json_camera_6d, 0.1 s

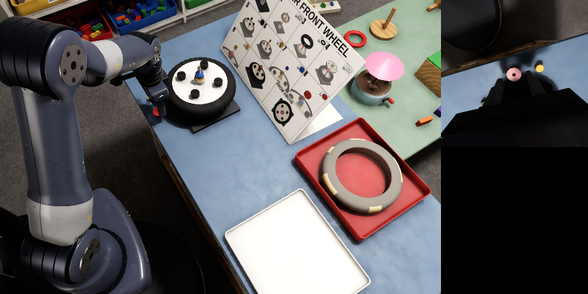R -183 -121 972, -1 48 88, -52 -75 40, 50. Base. Camera 843, 0 -47 -88
{"arm": {"position": [-0.183, -0.121, 0.972], "rotation": [-0.856, 0.450, -0.255, -0.518, -0.755, 0.403], "gripper": 0.050}, "base": [0.000, 0.000, 0.000]}

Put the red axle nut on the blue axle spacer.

{"arm": {"position": [-0.183, -0.119, 0.975], "rotation": [-0.860, 0.444, -0.252, -0.510, -0.758, 0.406], "gripper": 0.050}, "base": [0.000, 0.000, 0.000]}
